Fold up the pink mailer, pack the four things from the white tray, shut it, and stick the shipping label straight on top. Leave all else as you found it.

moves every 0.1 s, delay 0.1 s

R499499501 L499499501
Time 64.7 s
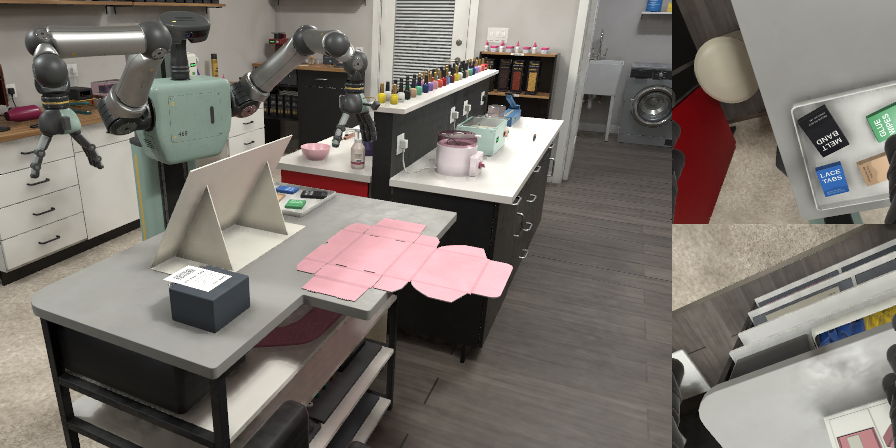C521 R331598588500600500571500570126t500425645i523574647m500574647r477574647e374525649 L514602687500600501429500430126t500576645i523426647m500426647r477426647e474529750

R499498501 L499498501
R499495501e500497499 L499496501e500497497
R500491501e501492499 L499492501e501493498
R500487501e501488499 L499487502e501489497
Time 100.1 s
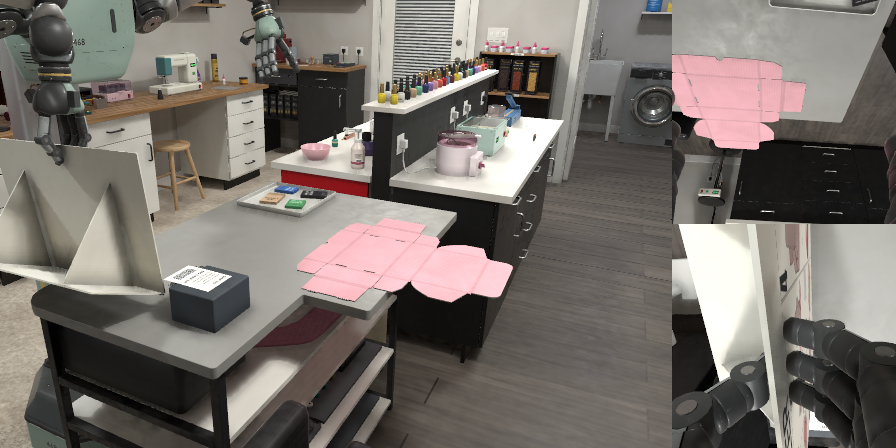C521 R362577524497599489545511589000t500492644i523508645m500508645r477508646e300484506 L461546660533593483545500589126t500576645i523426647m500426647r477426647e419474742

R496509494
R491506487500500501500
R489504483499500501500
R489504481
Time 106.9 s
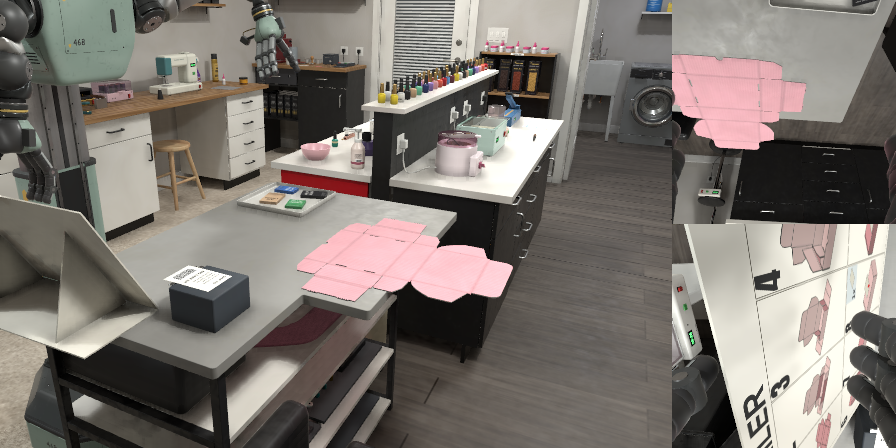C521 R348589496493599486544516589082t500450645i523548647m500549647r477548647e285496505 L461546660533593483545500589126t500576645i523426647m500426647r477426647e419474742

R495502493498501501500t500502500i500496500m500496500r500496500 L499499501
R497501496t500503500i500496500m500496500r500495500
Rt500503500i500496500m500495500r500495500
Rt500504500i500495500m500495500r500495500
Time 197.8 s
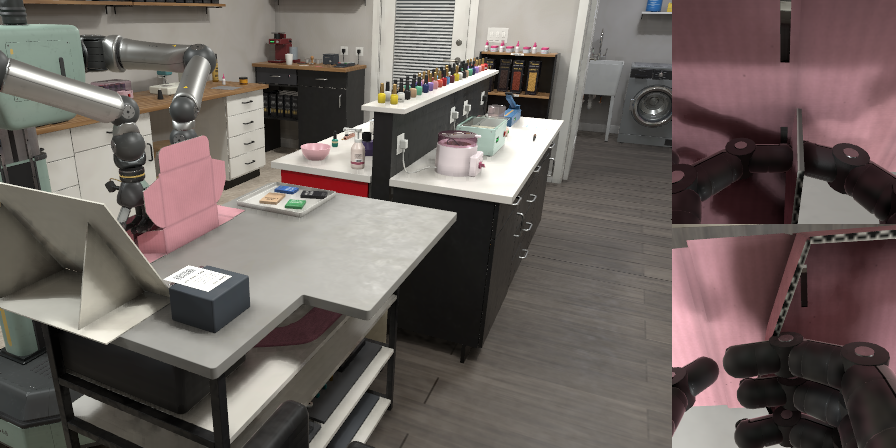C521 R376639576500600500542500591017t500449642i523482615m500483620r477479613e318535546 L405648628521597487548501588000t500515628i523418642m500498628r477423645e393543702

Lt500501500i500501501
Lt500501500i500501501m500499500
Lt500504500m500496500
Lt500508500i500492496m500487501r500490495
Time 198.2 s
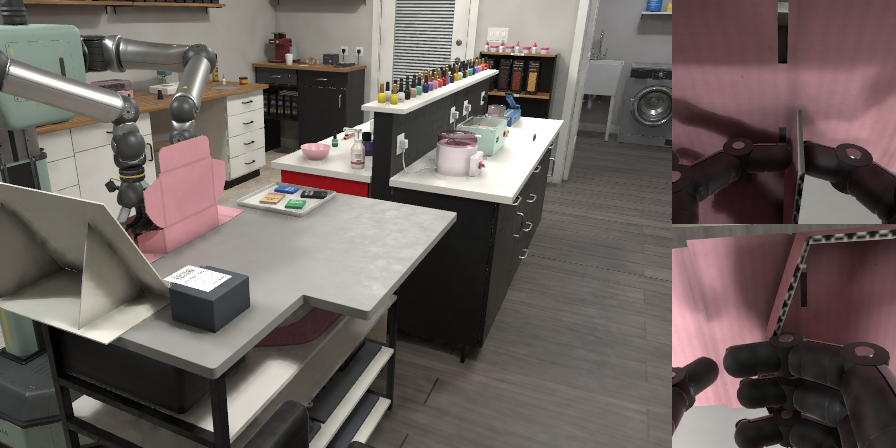C521 R376639576501600500542500591017t500449642i523482615m500483620r477479613e318535546 L405648628521597488548501588005t500518628i523417642m500496628r477422645e393543702

Lt500513500m500484502r500486492
R497510502 Lt500515501i500485491m500484502r500483489
L499496500t500513502i500486490m500490502r500485489
L500481500t500510501i500488491r500489492
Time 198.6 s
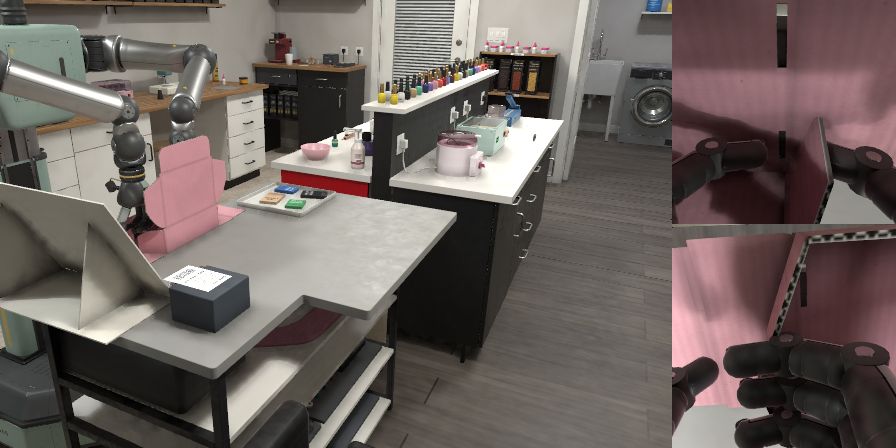C521 R376639576501600500542500591017t500449642i523482616m500483620r477479613e318535546 L404648628521597488548500587033t500531629i523403634m500480630r477406636e392543702

L500466500t500501501i500494495e501479502
L499459500t500496500r500496497e500474503
L499461501500502500500t500494499m500499500r500497498e499475503
L498472507502507499500t500495499e499482507
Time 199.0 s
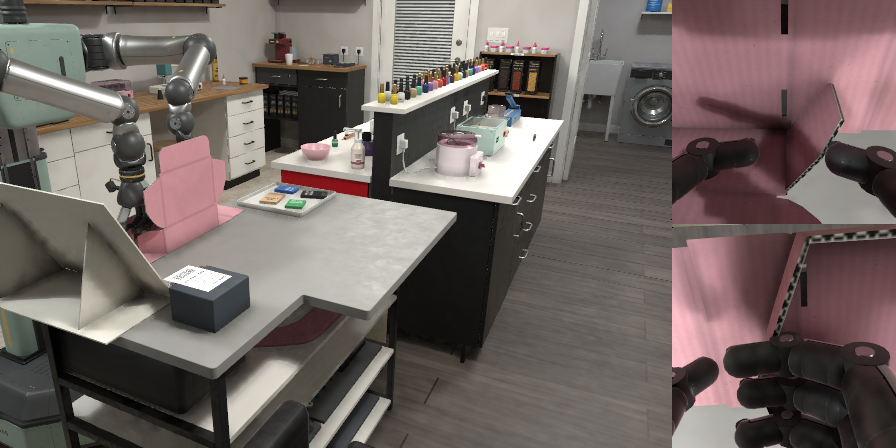C521 R376639576501600500542500591017t500449642i523482616m500483620r477479613e318535546 L404632628522597488549500587036t500531629i523397629m500478630r477399630e393533704

L498481511503512499500t500496499
L497487514503515498500t500496500
L498489515502516498500t500496500
L497490515503516498500
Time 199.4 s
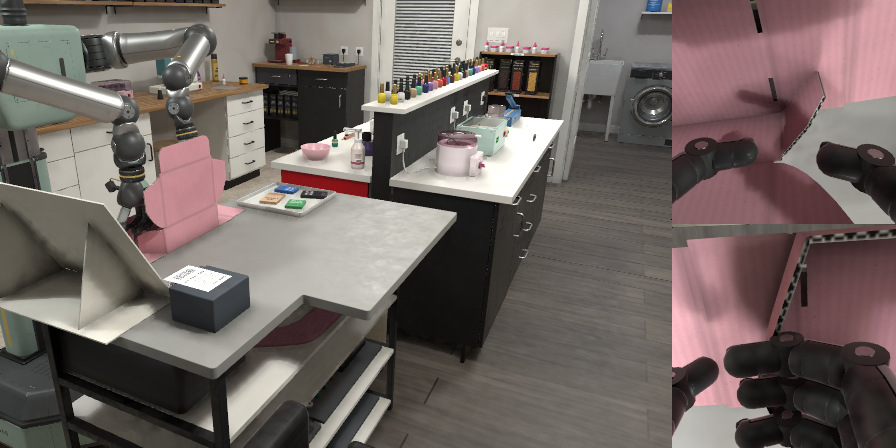C521 R376639576501600500542500591017t500449642i523482616m500483620r477479613e317535546 L403625635522597486568495573032t500527629i523397629m500477630r477397629e392528711

L497490513503514498500
L498494508502509499500
Lt500499500
hold
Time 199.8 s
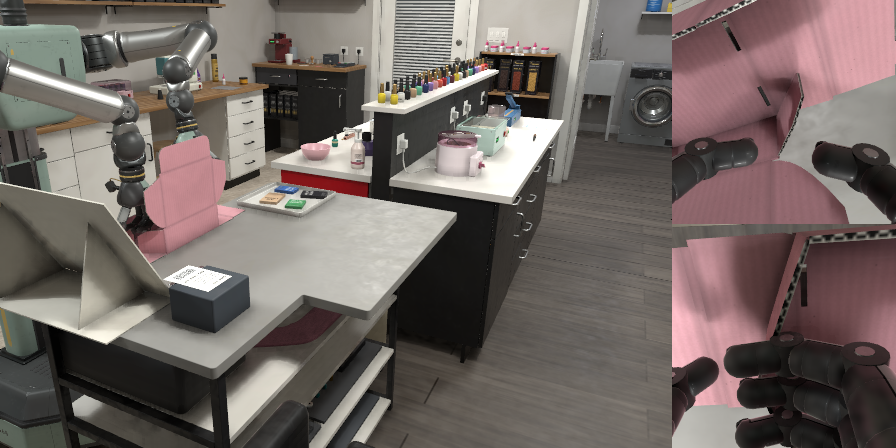C521 R376639576501600500542500591017t500449642i523482616m500483620r477479613e317535546 L403623637521597486576492565030t500525629i523397629m500477630r477397629e392525715

hold
Lm500499500
Lt500506507i500505504m500493507r500505504
Lt500522516i500514510m500476515r500514510
Lt500539517i500523515m500464517r500518513
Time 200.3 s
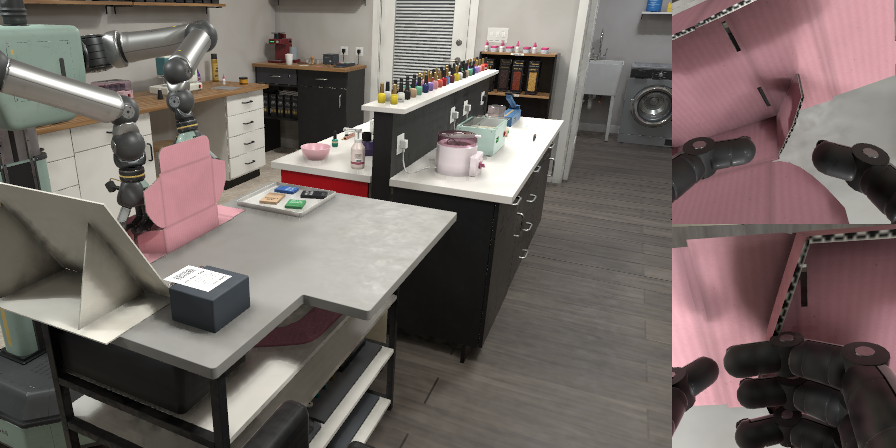C521 R376639576501600500542500591017t500449642i523482616m500483620r477479613e317535546 L403623637521597486576492565044t500531636i523402633m500469638r477402633e392525715

Lt500543510i500523513m500461510r500523513
hold
Lt500517498i500509504r500512505
Lt500508498m500492499
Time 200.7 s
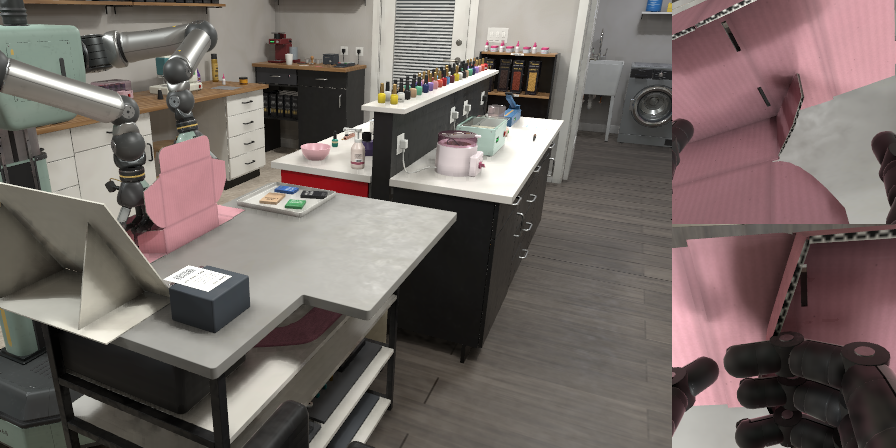C521 R376639576501600500542500591017t500449642i523482616m500483620r477479613e317535546 L403623637521597486576492565123t500572646i523424646m500431648r477424646e392526715

Lm500495499
L500500501499502499500t500499499i500503500m500500499r500503500
L501501504499507497500t500494500i500506500m500507499r500506500
L502502506499511495500t500491500i500509500m500510500r500508500
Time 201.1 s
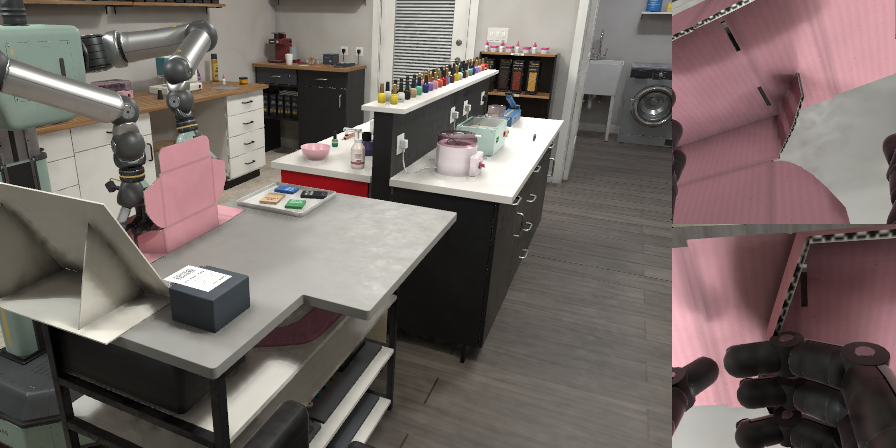C521 R376639576501600500542500591017t500449642i523482616m500483620r477479613e317535546 L403623638523596484580491560121t500571645i523430647m500432647r477430647e392526717

L503503507498514494500t500490500i500510500m500510500r500510500
L503503507498515494500t500490500i500510500m500510500r500510500
L503503508498514494500t500492500i500511500m500511500r500511500
L503503508498514494500t500494500i500511500m500511500r500511500e497501522
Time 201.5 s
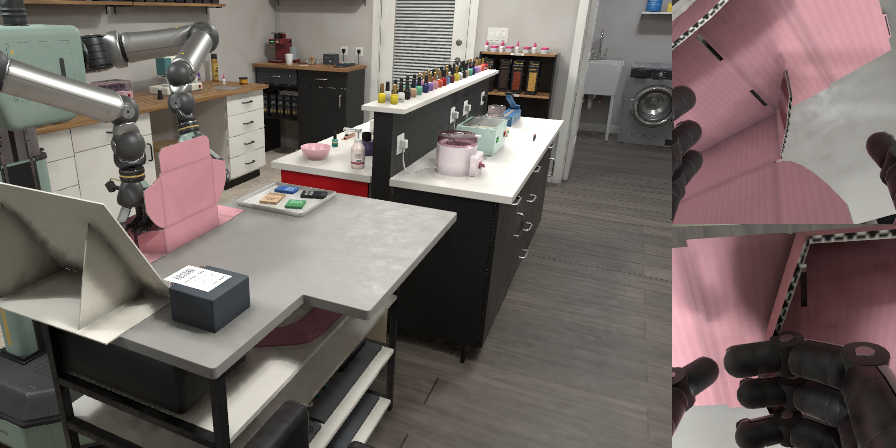C521 R376639576501600500542500591017t500449642i523482616m500483620r477479613e317535546 L404624641527593477589485544101t500561645i523441647m500443647r477441647e391527725

L503503507498514494500t500495500i500511500m500511500r500512500
L503502506498514494500t500494500i500511500m500511500r500512500
L503503503497514494500t500493499i500511500m500511500r500512500
L504503500497515495500t500492499i500512500m500511500r500512500
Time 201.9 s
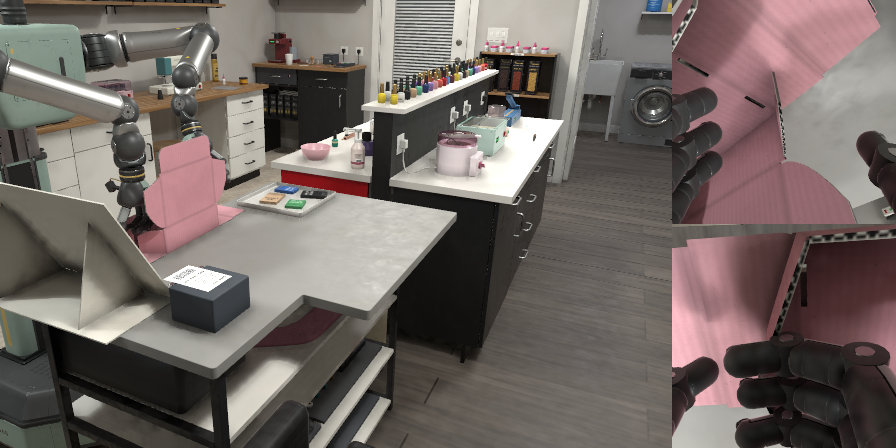C521 R376639576501600500542500591017t500449642i523482616m500483620r477479613e318535546 L406626643529590468594478525082t500555646i523454647m500456647r477455647e390529734

L504503498497515495500t500491499i500512500m500512500r500512500
L504502497497515495500t500490500i500512500m500512500r500512500
L503502497497514496500t500490500i500512500m500512500r500512500
L504503497496515496500t500490500i500512500m500512500r500512500
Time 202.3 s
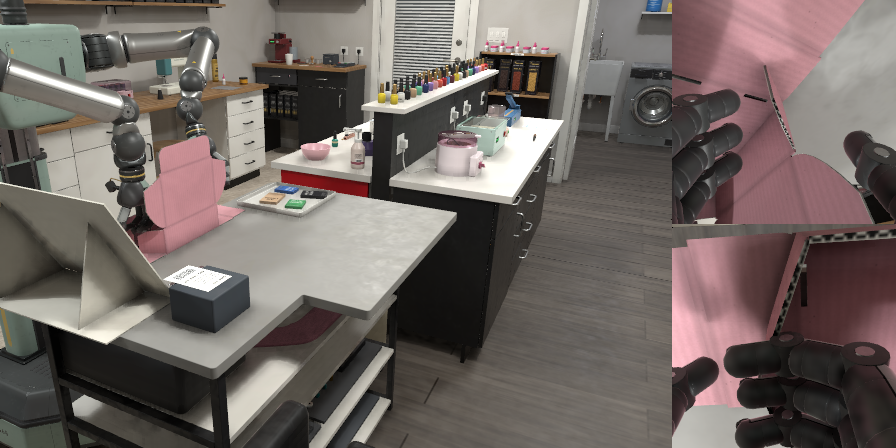C521 R376639576501600500542500591017t500449642i523482616m500483620r477479613e318535546 L407627642527587458596473505059t500545645i523468647m500469647r477469647e388532740

L504503497496515495500t500490500i500511500m500506500r500507500
L504503497497515495500t500489500i500506500m500506500r500505500e497502508
L504502497497514496500t500488500i500504500r500504500e498501505
L505502496497515496500t500488500e498506506
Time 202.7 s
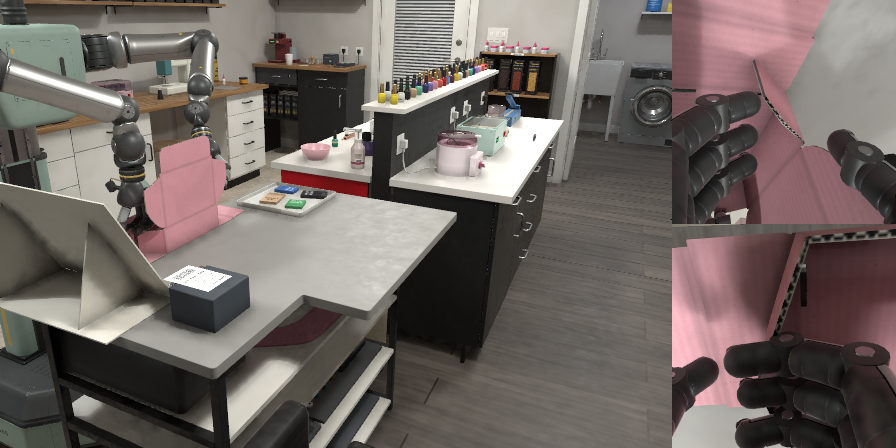C521 R376639576501600500542500591017t500449642i523482616m500483620r477479613e318535546 L409628640521582447592465483037t500532645i523478647m500478647r477477647e386533745

L504503497497515495500t500494500r500501500e498507506
L504503497497515495500t500494499i500504499m500504499r500504499e499504503
L504503497497514496500t500498500i500501500m500501500r500501500
L504505496497513496500t500496500
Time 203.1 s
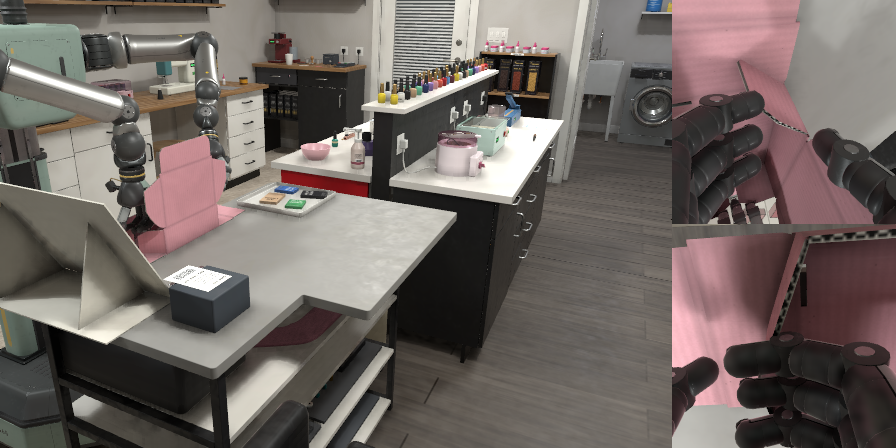C521 R377639576501600500542500591017t500449642i523482616m500483620r477479613e318534546 L411629639515579440585459467029t500527645i523480646m500480647r477480646e386536747

L502517498498508498500t500495499i500501500m500501500r500502500
L500528499t500490497i500504498m500505498r500505498
L498531499501500500500t500498500i500499500m500499500r500499500
Ri500501504r500503505 L495527498504498500500
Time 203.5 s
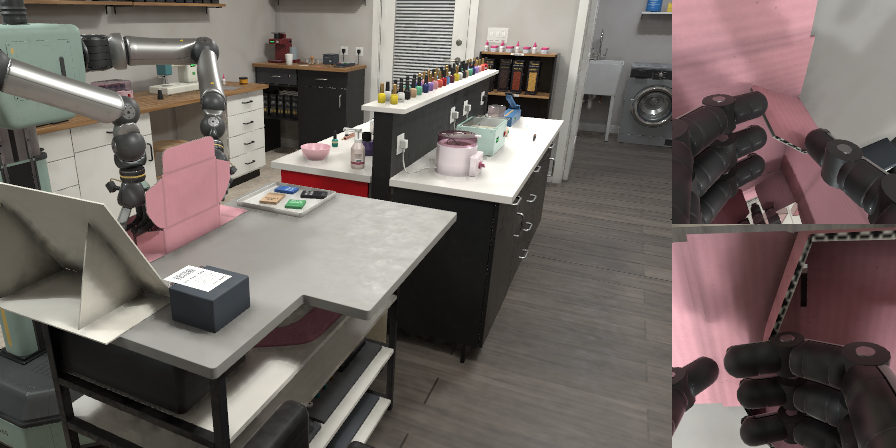C521 R377639576500600500542500591017t500449642i523482615m500483620r477481615e318535547 L411641638512579439582458461022t500521644i523481646m500481646r477482646e387541744

L486514496509496500500
Ri500501504r500505507 L479502492514494501500e511488469
Rr500507508e501504501 L477497487517494501500e513482456
Ri500505507 L479497482516495500500e511485449
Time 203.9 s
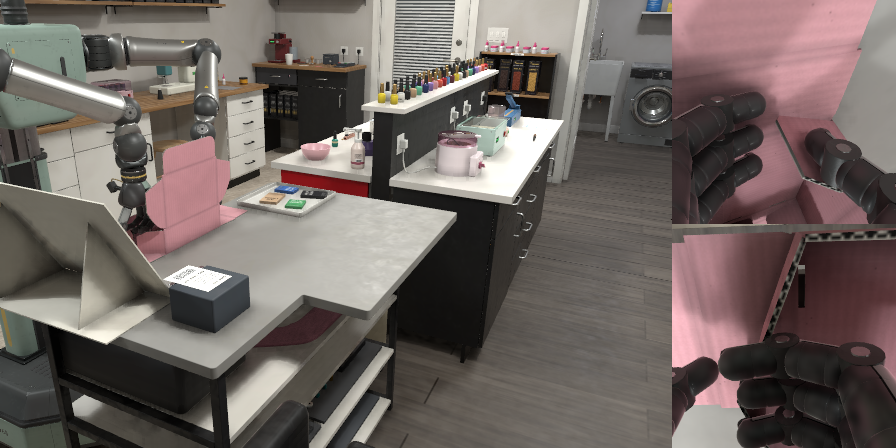C521 R377640577500600499542501591017t500449642i523480614m500483620r477480614e318535547 L405643636514588454585465460026t500523645i523480646m500479647r477479646e391538732

Ri500507508 L482497475511496500500e508492451
L487499471e505498458
L497499468
L504499470501500500500
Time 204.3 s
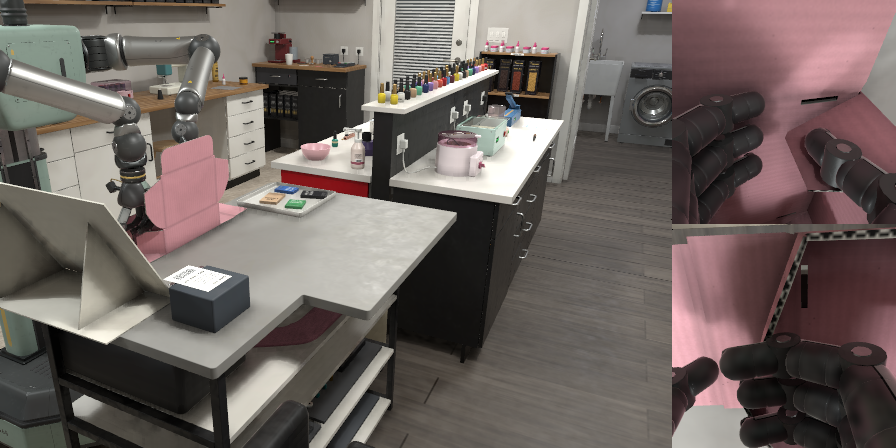C521 R376640576500600499542501591017t500449642i523481614m500483620r477482615e318535547 L400642624516592463586469460026t500523645i523479647m500479647r477479646e393536715

L503500482
hold
L500499500
hold
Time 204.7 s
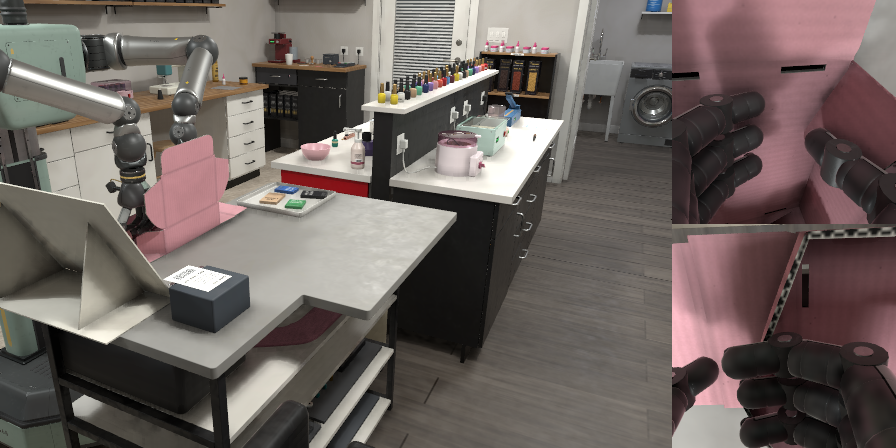C521 R376640576500600499542501591017t500449642i523481615m500483620r477482614e318535547 L401643620516592464586469460026t500523645i523479647m500479647r477479646e393536710

hold
Lt500501501
L501499500
hold
L500499501
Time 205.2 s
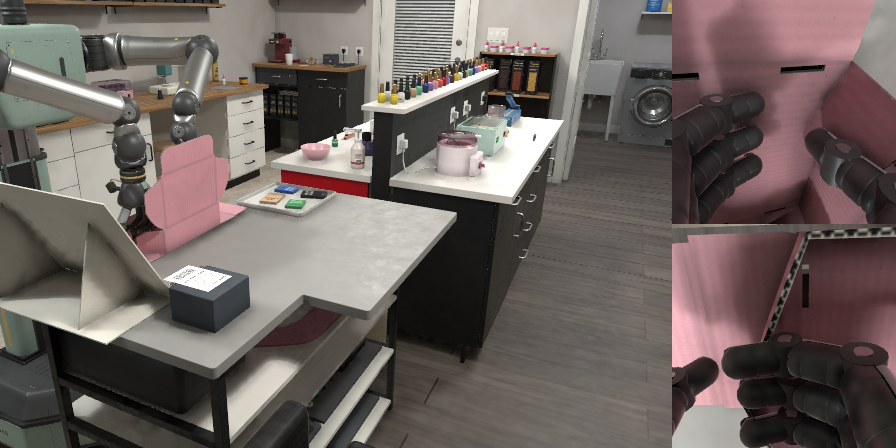C521 R376640576500600499542501591017t500449642i523481615m500483620r477482614e318535547 L401642620516592464586469460026t500523645i523479647m500479647r477479646e393536710

hold
hold
L500500501
L498499510500501500500t500504499i500497500m500497500r500497500
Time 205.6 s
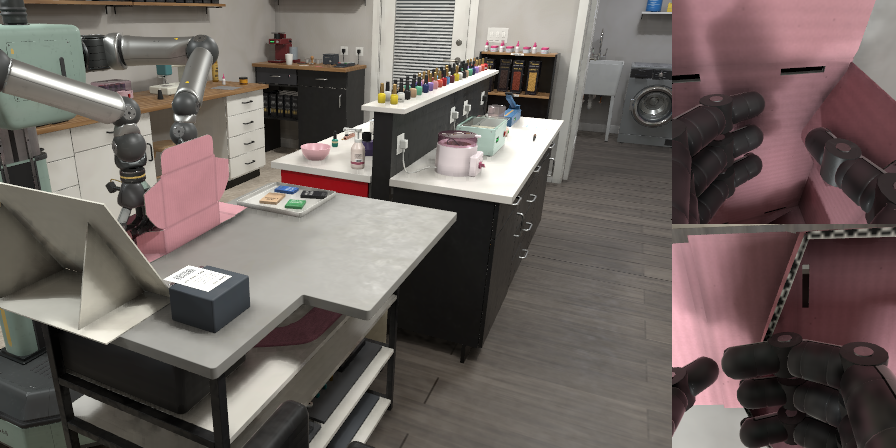C521 R376640576500600499542501591017t500449642i523481615m500483620r477482614e318535547 L401642620516592464586469460027t500523646i523479647m500479647r477479646e393536710

L496497519500502500500t500508499i500493500m500493500r500493500
L497497524t500513499i500490500m500490500r500490500
L501499524t500517499i500488500m500489500r500489500
L507501523498501500500t500514500i500488500m500488500r500488500
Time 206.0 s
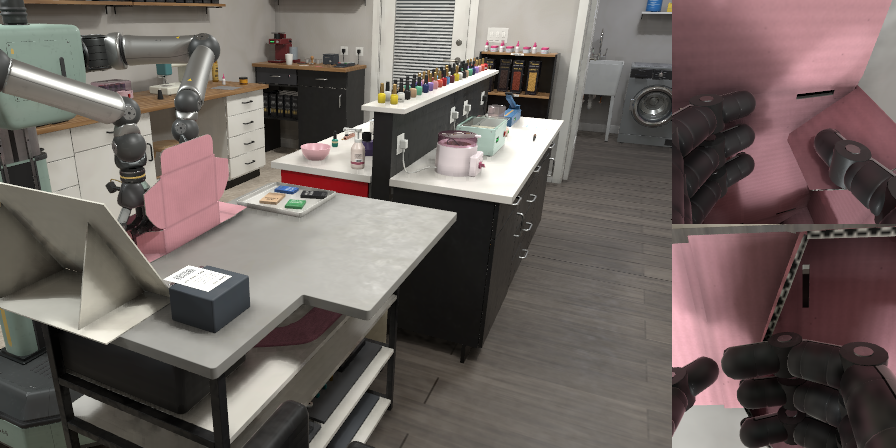C521 R376640576500600500542500591017t500449642i523481615m500483620r477482615e318535547 L401641630516592463585469458049t500536645i523469647m500469647r477469647e393535720

L510499521496502500500t500511500i500488500m500489500r500486500
L509490516494502500500t500505501i500489500r500487500
L505477511493502500500i500491500r500490500e493490529
L500464506i500498500
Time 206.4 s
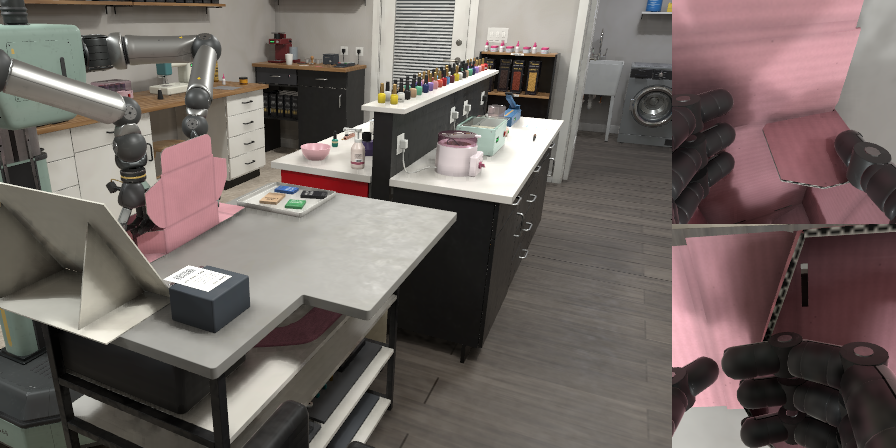C521 R377640576500600499542501591017t500449642i523481614m500483620r477482615e318535547 L404635637514588455584465459065t500543645i523457647m500460647r477456647e390534733

L494458504i500501500r500501500
L481470507504495502500r500503500
L469488513509489503500r500504500
L464499516512487503500
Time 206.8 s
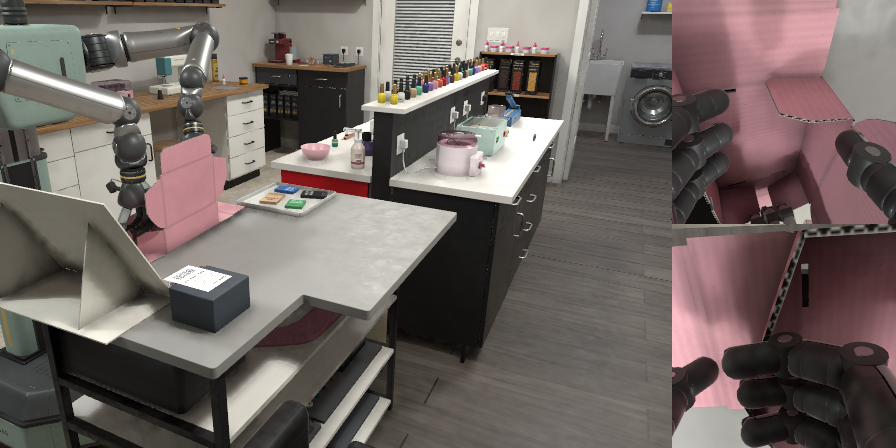C521 R376640576500600499542501591017t500449642i523481614m500483620r477482615e318535547 L395625641516592464589470465066t500543645i523458647m500460647r477458647e389527736

L462501516513486504500e505484469
L462501517513486504500
L462502517513486503500
L466505516511487503500
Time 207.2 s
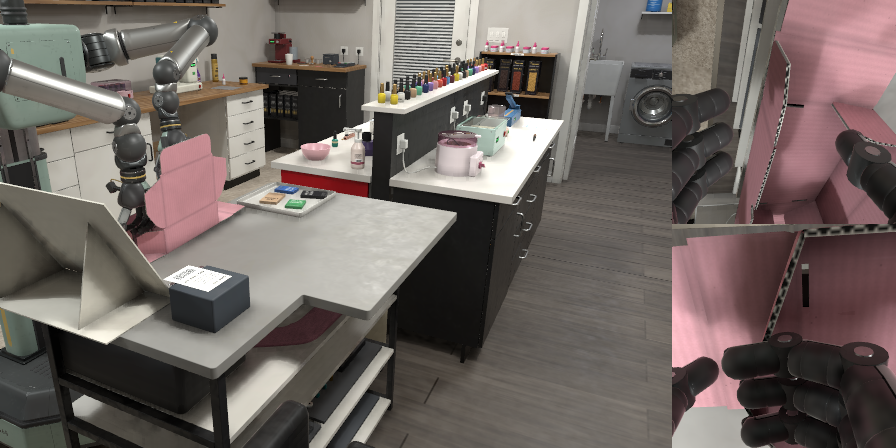C521 R376640576500600500542501591017t500449642i523481614m500483620r477482615e318535547 L381625648517597482595479478066t500543645i523458647m500460647r477459647e390521723

L473510513509489503500
L484521507506493502500
L495530501e504518482
L505530499e503518491
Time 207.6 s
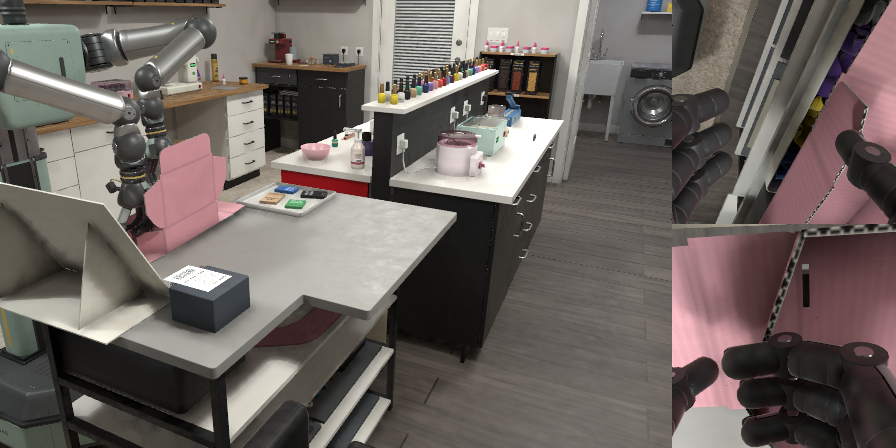C521 R376640576500600500542500591017t500449642i523481614m500483620r477482615e318535547 L374635652516598492598483487066t500543645i523458647m500460647r477459647e392525713

L512524497
L519514490
L524504482
L520498473t500501499
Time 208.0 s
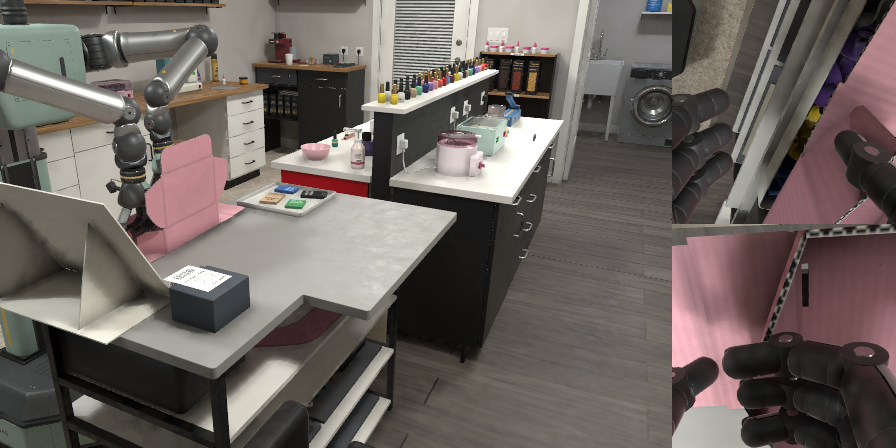C521 R377640576500600499542501591017t500449642i523482615m500483620r477482615e318535547 L383641647515598492598484487065t500542645i523458647m500460647r477459647e393529711

L511498468
L499499466
L488499468
L478500474e495501467
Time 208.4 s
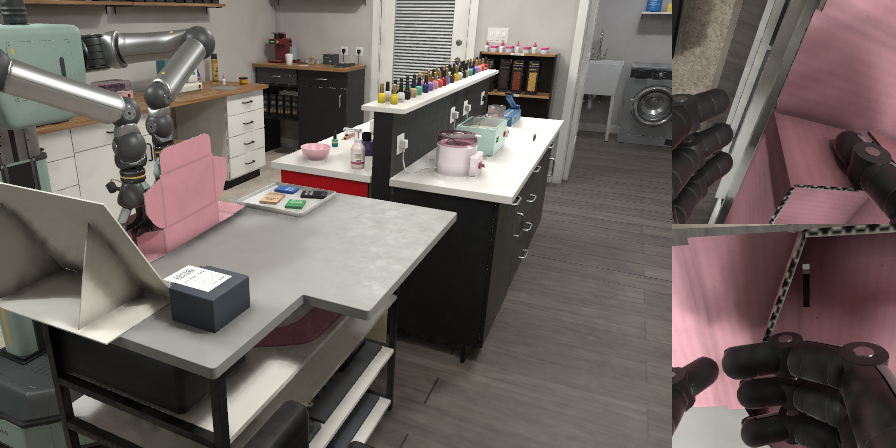C521 R376640576500600500542501591017t500449642i523481614m500483620r477482615e318535547 L381640633515599492598484487066t500543645i523458647m500460647r477459647e392530699

L473500483t500501500
L481499491
hold
hold
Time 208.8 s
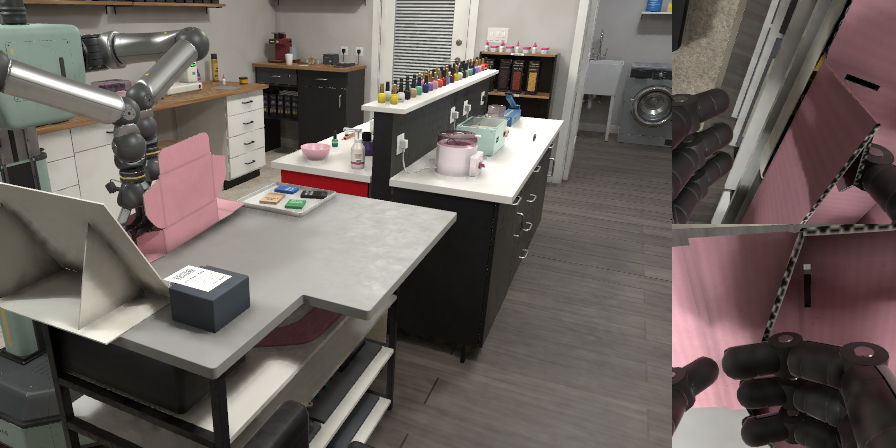C521 R376640576500600500542500591017t500449642i523481614m500483620r477482615e318535547 L375640629516598492598483487067t500544645i523458647m500460647r477459647e390530691

Lt500499500
hold
hold
L499500501t500498501
hold
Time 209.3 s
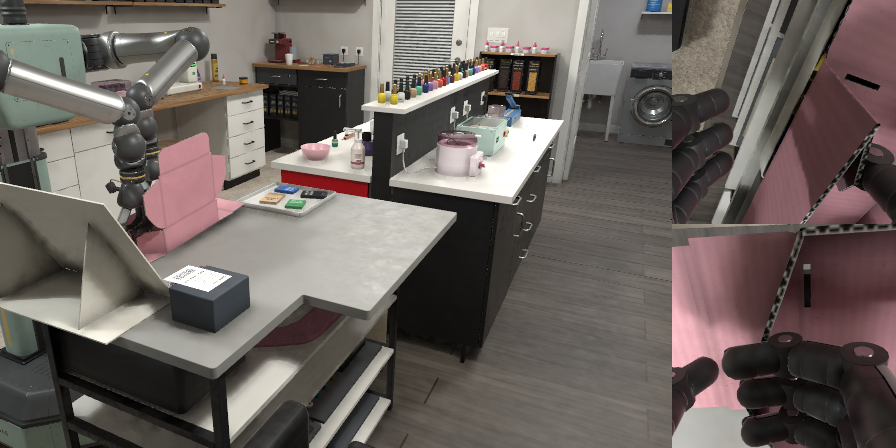C521 R376640576500600500542500591017t500449642i523481614m500483620r477482615e318535547 L375640629516598492598483486067t500544645i523458647m500460647r477459647e390530691

hold
Lt500498500
hold
hold
L508499505
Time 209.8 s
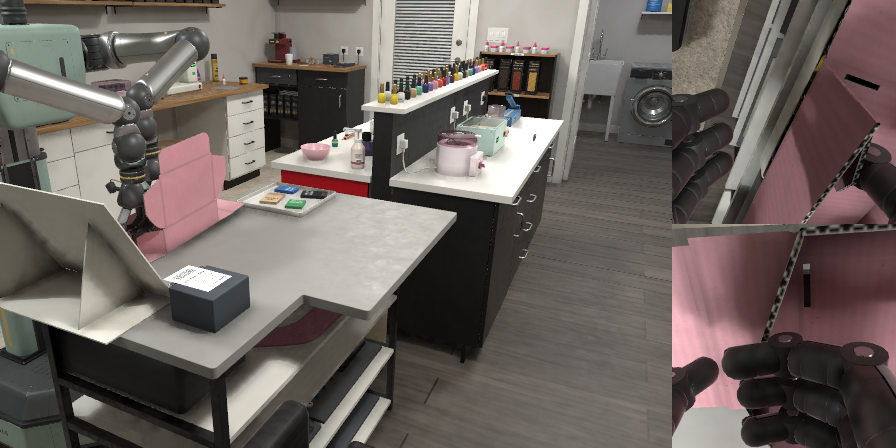C521 R376640576500600499542501591017t500449642i523481614m500483620r477482615e318535547 L375640629516598492598483486066t500543645i523458647m500460647r477459647e390530691

L517498509
L520498513
L517499517
L512499520t500500499
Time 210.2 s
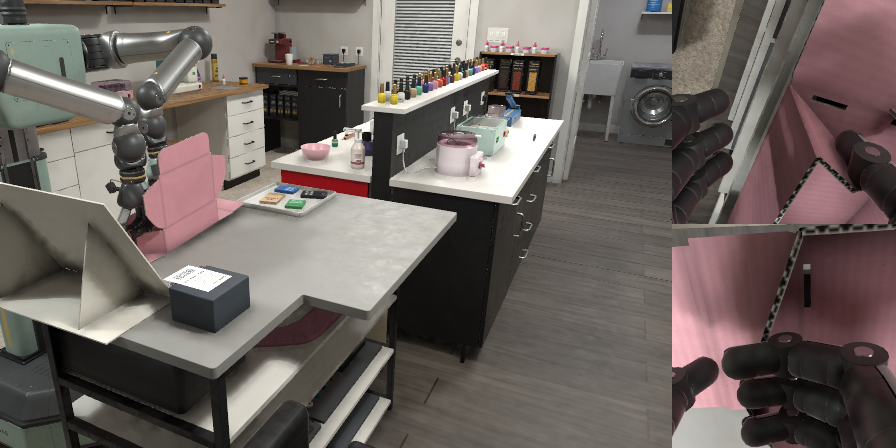C521 R376640576500600500542501591017t500449642i523481614m500483620r477482615e318535547 L382640635515598492598484487065t500542645i523458647m500460647r477459647e392529699

L508497521t500501500
L504488517t500501500
L501477511
L500466505e497477510
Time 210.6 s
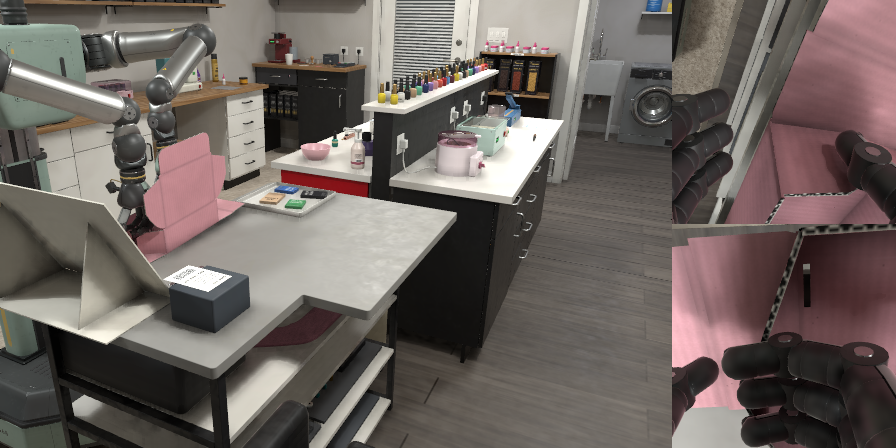C521 R376640576500600499542501591017t500449642i523481614m500483620r477482615e318535547 L385633642516598492598483486066t500543645i523458647m500460647r477459647e392526708

L500462502500499501500e495474508
L502472504499494504500
L505487508498488507500
L509494511498484508500
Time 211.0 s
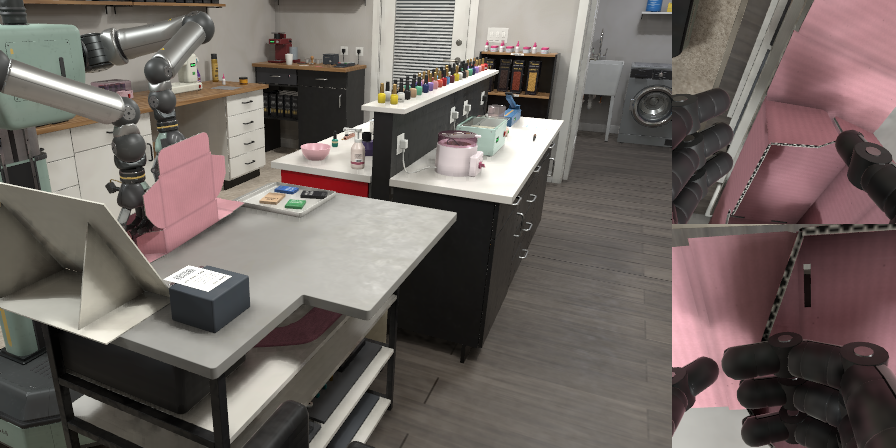C521 R376640576500600500542500591017t500449642i523481614m500483620r477482615e318535547 L386623644511599491599488495066t500543645i523458647m500460647r477459647e391519714

L509495512498484509500
L508495511497484509500
L507495510497484509500
L508495510497484509500
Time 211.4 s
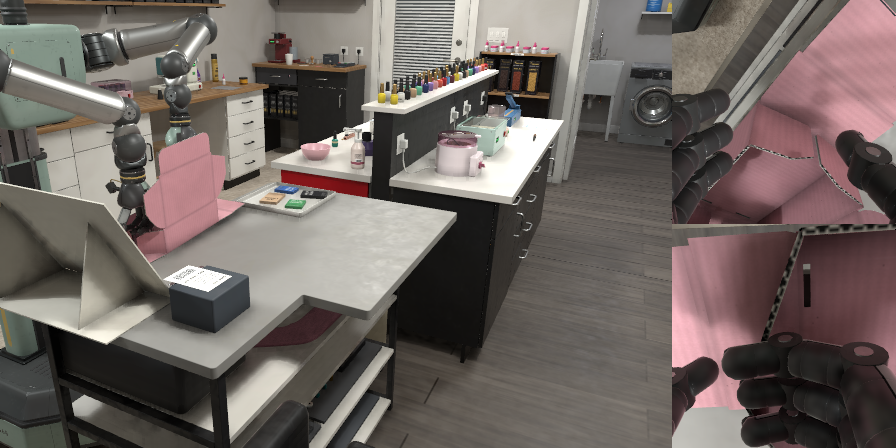C521 R376640576500600499542501591017t500449642i523481614m500483620r477482615e318535547 L389621648500599489598502520066t500543645i523458647m500460647r477459647e390521724

L508495511497485508500
L508495511497484508500
L508495510497485508500
L509500511497485508500
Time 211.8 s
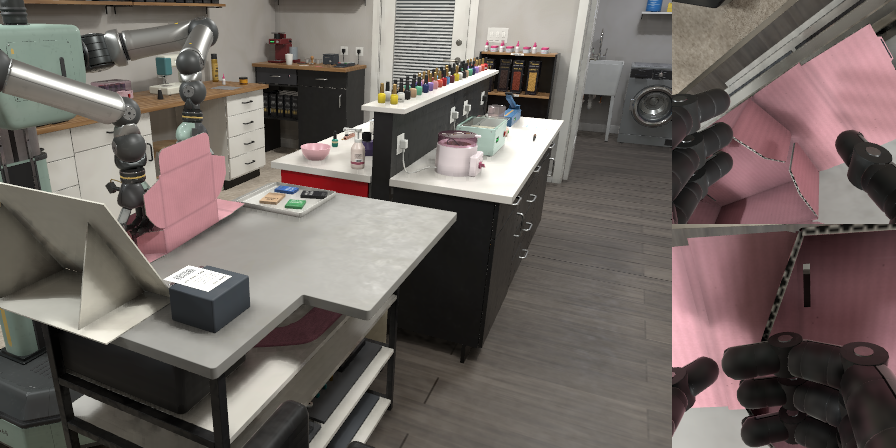C521 R376640576500600499542501591017t500449642i523481614m500483620r477482615e318535547 L393619653491598484590515542066t500543645i523458647m500460647r477459647e389524734

L511506512496484508500e496510521
L513510512494484507500e494510523
L513511512494484506500e493512523
L513511513494484507500
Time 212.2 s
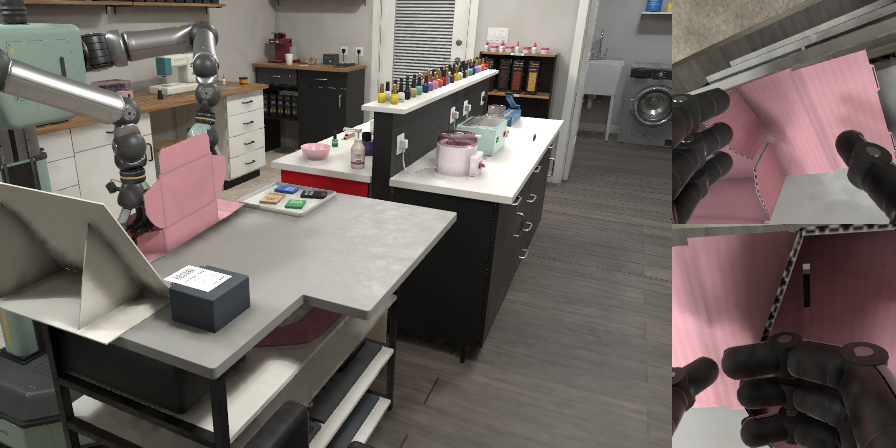C521 R376640576500600499542501591017t500449642i523481614m500483620r477482615e318535547 L399624659485595472572529562066t500543645i523458647m500460647r477459647e386528744

L513511512494484507500
L513511512494484506500
L512511512494485506500
L512511512494485506500
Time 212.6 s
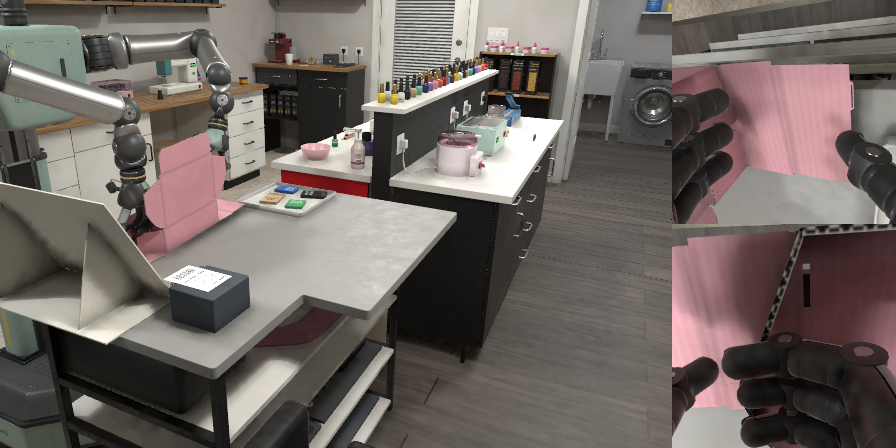C521 R376640576500600499542501591017t500449642i523481614m500483620r477482615e318535547 L404628663484591462555540573066t500543645i523458647m500460647r477459647e382535753

L511510511495486506500
L507506507497490504500
hold
hold
